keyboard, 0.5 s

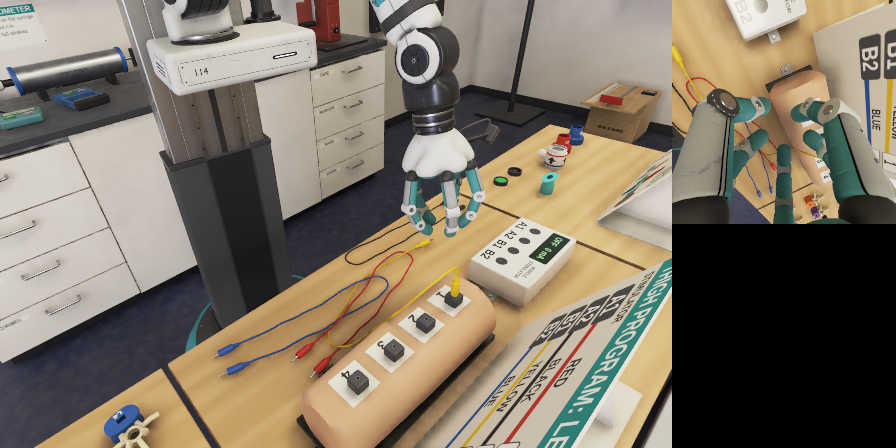R 152 383 537, 14 97 -18, -55 -8 -83, 49, tips 0 -36 147, 25 -8 146, 18 25 147, -18 25 147, -25 -8 147. Base. Camera 581, -3 58 82, 100 6 0

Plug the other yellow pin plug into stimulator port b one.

> a13 f67 w108 i9 e17 j1
